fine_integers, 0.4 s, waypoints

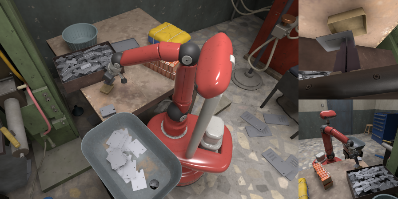R 496 -51 83, 45 -9 -89, 19 98 0, 0. Camera 49 668 946, 16 -60 -79, -96 -28 2
49607,-5092,8264,2523,26544,-619,38

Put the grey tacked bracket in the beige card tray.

50999,-2945,5192,2507,26550,-632,0
